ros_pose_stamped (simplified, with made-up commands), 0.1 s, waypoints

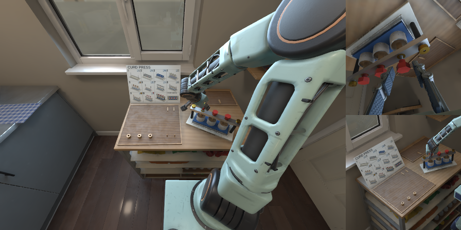R 508 -49 1061, 44 -45 -78, 71 70 0, 49. Base. Camera -2 136 1562, 65 0 -76, 1 -100 0
pose: {position: {x: 0.5078, y: -0.0492, z: 1.0608}, orientation: {x: 0.364, y: 0.870, z: -0.129, w: 0.306}}
gripper: {position: 0.0488}
base: {forward: 0.0000, left: 0.0000, turn_left: 0.000}

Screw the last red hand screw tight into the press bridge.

pose: {position: {x: 0.5078, y: -0.0491, z: 1.0609}, orientation: {x: 0.366, y: 0.875, z: -0.123, w: 0.292}}
base: {forward: 0.0006, left: 0.0000, turn_left: -0.001}
